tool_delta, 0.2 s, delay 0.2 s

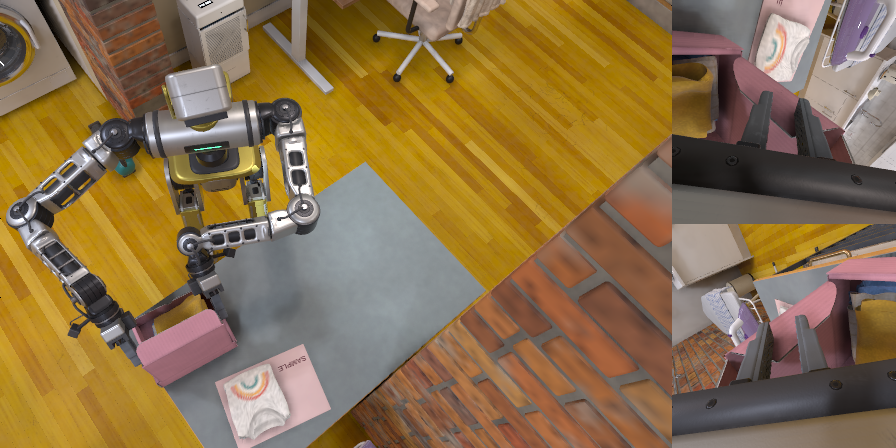R -381 1340 240, 44 66 -61, -31 75 59, 24. L -186 1341 360, 35 66 -66, 39 -74 -54, 24. Base. Camera 1546, 8 90 42, 100 -8 0

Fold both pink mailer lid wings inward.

R498504499503499501500 L500496498496499500500 B500500500
